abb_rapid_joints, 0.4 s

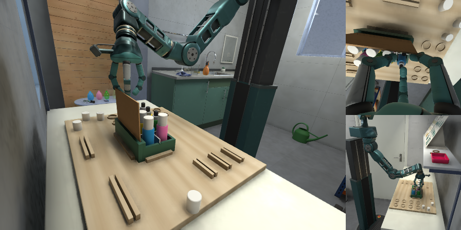R joints -15 35 85 39 -103 122, 531 194 1033, -1 0 -100, -3 -100 0, 34, tips 0 -25 152, 22 12 152, -22 13 152. Torso joints 790. Base. Camera 536 728 1158, -27 -89 -35, -96 27 8
MoveAbsJ [-15.3,34.6,85.3,39.3,-102.8,122.0], vmax, fine, tool0;
g_MoveTo 33.7;
Set_thumb [0.0,-25.3,152.0];
Set_index [21.6,12.5,152.4];
Set_middle [-21.8,12.6,152.1];
Set_torso [790.3];
Set_base [0.0,0.0,0.0];

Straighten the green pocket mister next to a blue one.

MoveAbsJ [-14.9,33.4,82.2,39.3,-100.2,117.9], vmax, fine, tool0;
g_MoveTo 33.4;
Set_thumb [0.0,-25.5,152.0];
Set_index [21.6,12.7,152.4];
Set_middle [-21.8,13.0,152.0];
